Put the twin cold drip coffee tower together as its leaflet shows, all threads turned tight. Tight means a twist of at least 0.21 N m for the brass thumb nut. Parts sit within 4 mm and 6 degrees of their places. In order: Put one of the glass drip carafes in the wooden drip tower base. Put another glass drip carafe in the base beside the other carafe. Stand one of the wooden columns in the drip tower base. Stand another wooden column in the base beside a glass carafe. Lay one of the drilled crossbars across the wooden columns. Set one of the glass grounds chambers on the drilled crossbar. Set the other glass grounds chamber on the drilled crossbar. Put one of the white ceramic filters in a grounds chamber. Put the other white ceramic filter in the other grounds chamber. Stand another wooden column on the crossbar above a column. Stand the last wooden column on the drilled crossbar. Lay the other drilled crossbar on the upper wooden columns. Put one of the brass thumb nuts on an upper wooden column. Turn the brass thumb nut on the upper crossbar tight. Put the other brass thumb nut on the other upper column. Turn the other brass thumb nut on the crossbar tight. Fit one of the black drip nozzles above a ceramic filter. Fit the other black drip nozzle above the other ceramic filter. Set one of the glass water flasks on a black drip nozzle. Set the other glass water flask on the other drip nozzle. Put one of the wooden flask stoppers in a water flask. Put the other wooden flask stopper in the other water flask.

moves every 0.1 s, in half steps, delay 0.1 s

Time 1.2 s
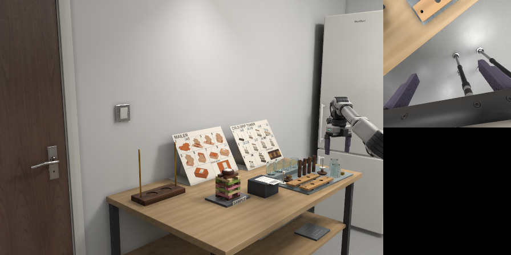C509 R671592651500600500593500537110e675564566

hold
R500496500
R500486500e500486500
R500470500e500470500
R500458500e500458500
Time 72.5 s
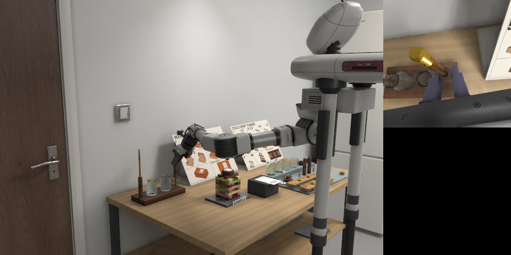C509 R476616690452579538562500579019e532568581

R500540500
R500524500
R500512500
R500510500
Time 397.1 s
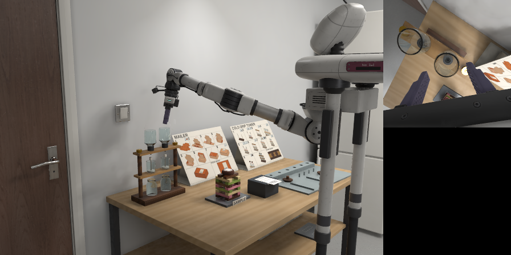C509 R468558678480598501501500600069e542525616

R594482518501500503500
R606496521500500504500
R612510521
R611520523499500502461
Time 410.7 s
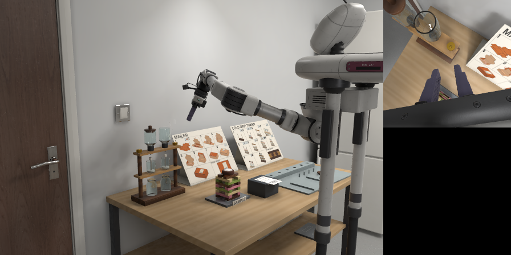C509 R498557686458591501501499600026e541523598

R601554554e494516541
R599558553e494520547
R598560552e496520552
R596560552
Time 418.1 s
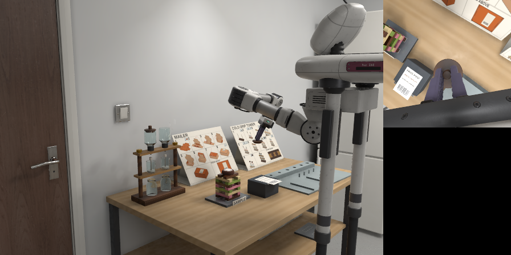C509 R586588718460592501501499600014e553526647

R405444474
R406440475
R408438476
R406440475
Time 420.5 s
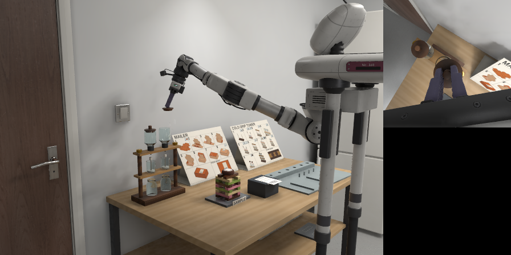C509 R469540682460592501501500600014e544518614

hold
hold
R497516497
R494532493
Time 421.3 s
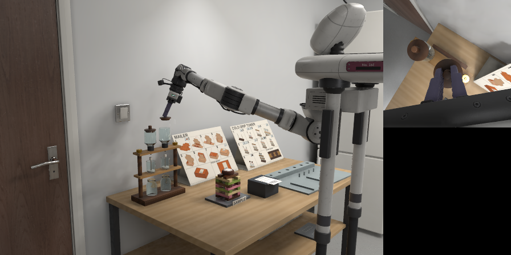C509 R466553678460592501501499600014e541523609

R495538496
R499526497
R500518500
R500514500
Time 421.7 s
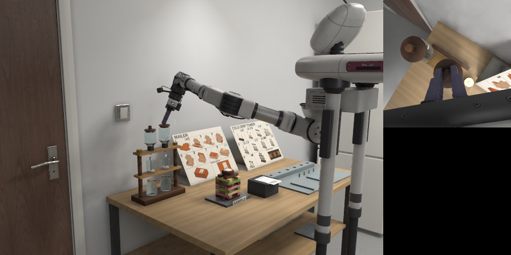C509 R465560678460591501501499600014e539528605

R500512500
R500512500
hold
hold
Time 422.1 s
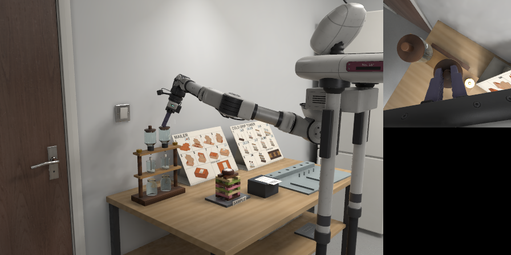C509 R465563677460591501501499600014e539529604

hold
hold
R500502500
hold
hold
R500504500500500500512
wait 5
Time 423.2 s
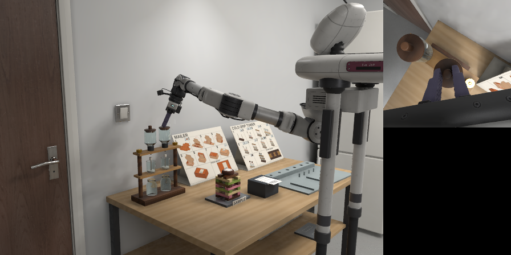C509 R465563677459591501501499600026e539530604

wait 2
R498486499
R498472499
R501460503
R505456504
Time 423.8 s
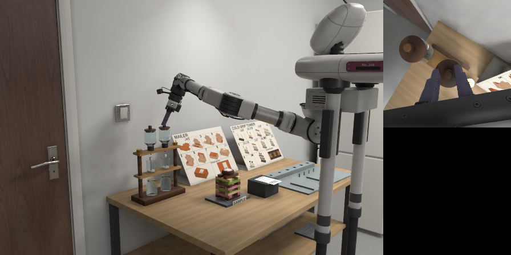C509 R465560677460591501501499600026e539528605

R517452511
R531450519500500500540
R556454538500500500540
R580464554500500500540
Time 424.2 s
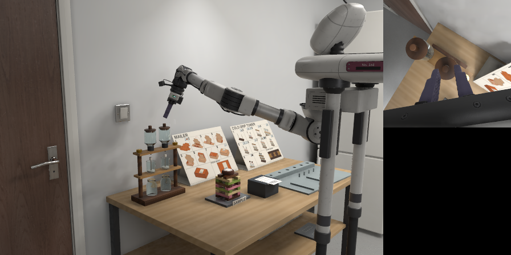C509 R468550680460591501501499600026e541523608

R592476561500500500540
R592488561500500500540
R588492559498500499540
R581494556498500499540
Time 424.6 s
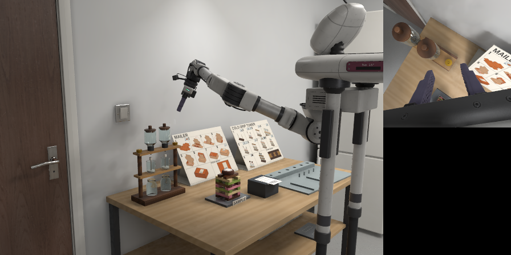C509 R486545692459591502501499600056e544519611

R563492543500500500539
R540494525
R517496511501500498500
hold
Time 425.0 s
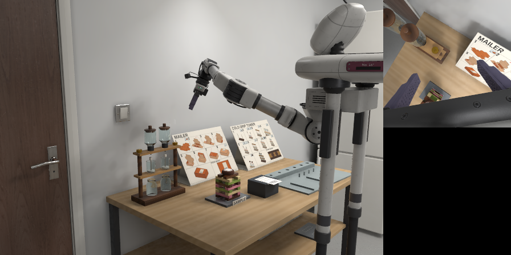C509 R499543701459591501501499600109e545516617

hold
hold
hold
R500500500
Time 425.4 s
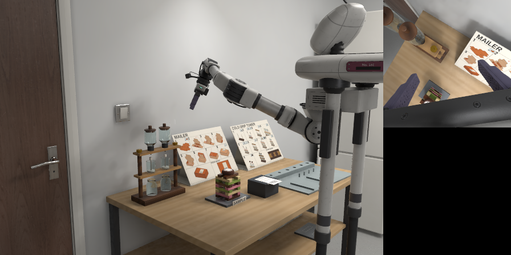C509 R500543702460592501501499600109e546516617

hold
hold
hold
hold
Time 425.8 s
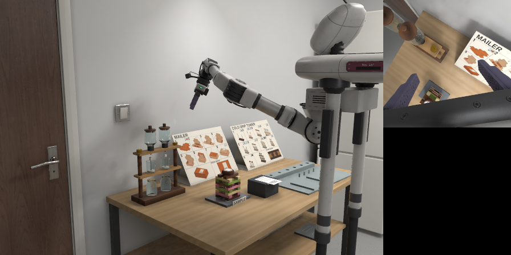C509 R500543702460592501501499600109e546516617

hold
hold
hold
hold
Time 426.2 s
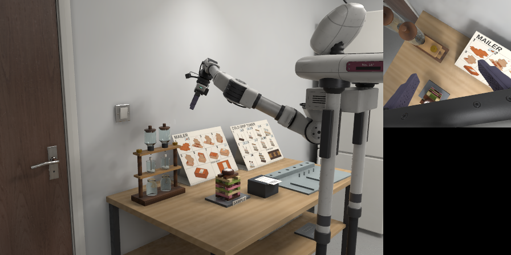C509 R500543702460592501501499600109e546516617

done
